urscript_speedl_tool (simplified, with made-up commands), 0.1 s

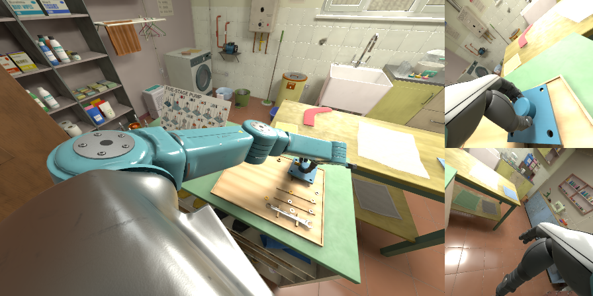R 536 317 -240, 0 100 0, 92 0 39, 96, tips 15 -12 123, 21 106 124, 4 106 125. L 377 536 424, 0 100 0, -13 0 -99, 37, tips 16 -20 125, 24 -72 126, 6 -72 125. Base. Head 53 45. Camera 1459, 0 70 71, 100 0 0

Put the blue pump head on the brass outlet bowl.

right: speedl(in_tool([0.000, 0.000, 0.000, 0.00, 0.00, 0.00]), a=5)
right: rq_move(0)
right: set_thumb([0.000, 0.000, 0.000])
right: set_index([0.000, 0.000, 0.000])
right: set_middle([0.000, 0.000, 0.000])
left: speedl(in_tool([0.000, -0.002, 0.053, 0.01, 0.00, -0.06]), a=5)
left: rq_move(198)
left: set_thumb([-0.005, -0.022, -0.005])
left: set_index([-0.005, 0.009, -0.005])
left: set_middle([0.000, 0.000, 0.000])
set_base([0.000, 0.000, 0.00])
set_head([0.00, 0.00])
